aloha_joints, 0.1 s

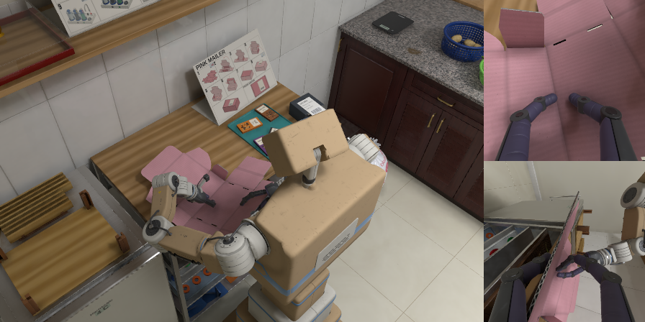R joints 22 46 -72 127 -3 -18 35, 285 -15 71, 38 87 -31, 13 29 95, 34, tips 0 -27 147, 0 23 147. L joints 65 19 -67 74 -69 -4 135, 431 42 25, 1 -57 -82, -100 -2 0, 18, tips 0 15 144, 0 -19 147. Torso joints 522. Base. Camera -455 704 1484, 48 -46 -75, -69 -73 0
[1.128, 0.336, -1.174, 1.295, -1.206, -0.067, 2.357, 0.14, 0.000, 0.015, 0.144, 0.000, -0.019, 0.147, 0.376, 0.808, -1.261, 2.216, -0.046, -0.307, 0.610, 0.27, 0.000, -0.027, 0.147, 0.000, 0.023, 0.147, 0.522, 0.000, 0.000, 0.000]

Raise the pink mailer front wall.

[1.111, 0.333, -1.188, 1.288, -1.186, -0.088, 2.341, 0.17, 0.000, 0.021, 0.148, 0.000, -0.018, 0.146, 0.537, 0.787, -1.233, 2.213, -0.216, -0.375, 0.804, 0.14, 0.000, -0.021, 0.145, 0.000, 0.023, 0.146, 0.521, 0.000, 0.000, -0.001]
